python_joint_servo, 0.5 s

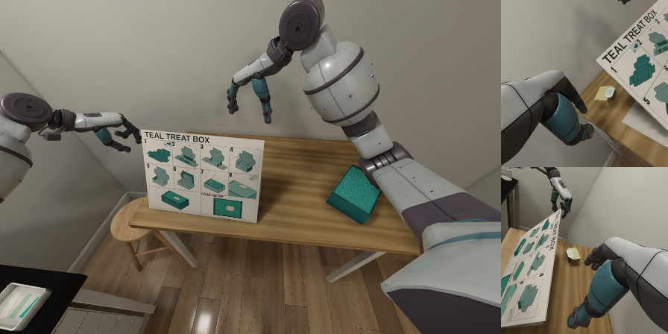R joints 76 44 -20 119 69 -100 12, 660 -231 321, -1 0 -100, 82 57 -1, 110, tips 21 -7 153, 30 123 155, 6 123 154. L joints 88 42 -50 81 96 -63 -37, 859 178 183, 9 -23 -97, -46 86 -24, 14, tips 22 -33 152, 24 -80 154, 8 -54 92. Torso joints 447. Base. Head -24 46. Camera 206 -33 584, 64 -28 -72, -40 -91 0
right.servo_j([1.335, 0.777, -0.344, 2.072, 1.208, -1.753, 0.216])
right.gripper.move(0.110)
right.move_thumb(0.021, -0.007, 0.153)
right.move_index(0.030, 0.123, 0.155)
right.move_middle(0.006, 0.123, 0.154)
left.servo_j([1.537, 0.732, -0.877, 1.407, 1.672, -1.105, -0.641])
left.gripper.move(0.014)
left.move_thumb(0.022, -0.033, 0.152)
left.move_index(0.024, -0.080, 0.154)
left.move_middle(0.008, -0.054, 0.092)
torso.move(0.447)
base.move(0.000, 0.000, 0.000)
head.move(-0.417, 0.803)

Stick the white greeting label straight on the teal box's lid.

right.servo_j([1.330, 0.777, -0.344, 2.073, 1.208, -1.751, 0.215])
right.gripper.move(0.109)
left.servo_j([1.524, 0.614, -0.891, 1.320, 1.706, -1.072, -0.780])
left.gripper.move(0.016)
left.move_thumb(0.021, -0.032, 0.153)
left.move_index(0.022, -0.083, 0.154)
left.move_middle(0.008, -0.054, 0.093)
torso.move(0.448)
